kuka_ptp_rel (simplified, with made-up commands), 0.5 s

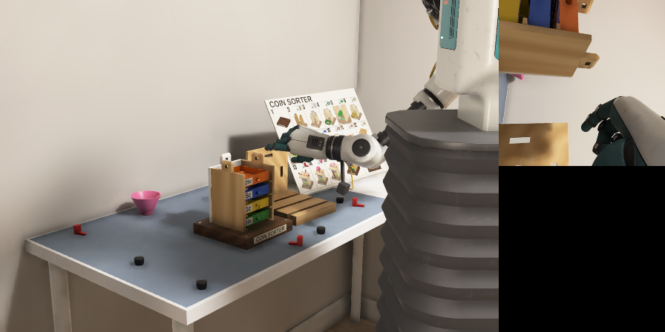R joints -44 53 90 -94 -49 101, 316 -525 161, 53 -78 -34, 82 36 45, 47, tips 16 5 124, 15 89 126, 6 44 74, -10 41 66, -21 39 59. Torso joints 443. Base. Camera 380 1018 516, 1 -97 -24, -100 -1 -1

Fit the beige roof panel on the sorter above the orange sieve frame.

PTP_REL {A1 2.89, A2 3.83, A3 -16.28, A4 -26.52, A5 4.73, A6 15.84}
GRIP(46.6)
